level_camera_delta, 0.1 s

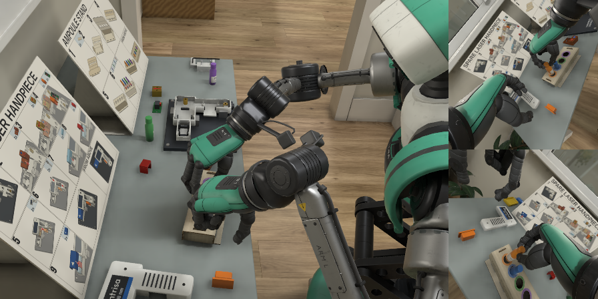R -2 608 619, -14 99 -9, -88 -17 -45, 8, tips 14 35 124, 23 60 126, 6 56 125, -10 43 56, -22 41 51. L 32 547 474, -1 100 0, 84 1 -54, 44, tips 15 -17 124, 24 -76 126, 6 -76 126, -10 -40 66, -22 -39 59. Base. Camera 723, 4 63 78, 100 -6 0

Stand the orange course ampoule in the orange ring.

R500508501499500500492t501513496i498490497m500496499r500500500l500500500 L500500500500500500501t500500500i500500500m500500500r500499500l500500500 B500500500
